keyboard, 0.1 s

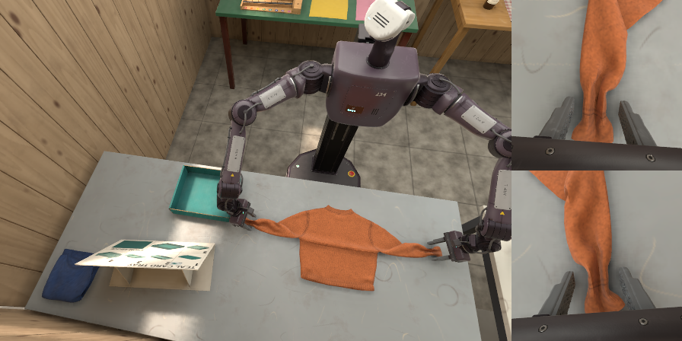R -55 1212 391, 45 88 -14, -30 1 -95, 54. L 709 1212 259, -47 88 2, 3 0 100, 55. Base. Camera 1231, -2 88 47, 100 3 0

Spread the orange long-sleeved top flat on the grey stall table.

R> d1 r13 e1 j1 z3 L> a1 r14 q1 l1 z3
